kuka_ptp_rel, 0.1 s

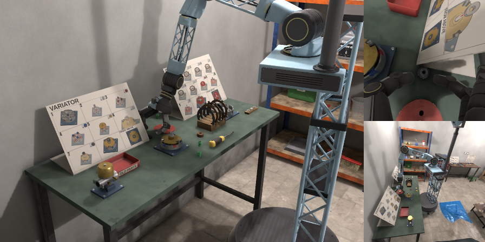R joints 14 70 17 104 -91 -20 92, 696 162 34, 18 57 -80, 98 -17 10, 41, tips 0 -34 158, 30 125 157, 0 31 160, -30 125 157. Torso joints 740. Camera -128 1570 832, 38 -82 -42, -91 -42 0

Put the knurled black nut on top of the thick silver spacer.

PTP_REL {A1 0.43, A2 0.49, A3 0.29, A4 -0.14, A5 0.43, A6 -0.42, A7 -0.92}
GRIP(40.9)
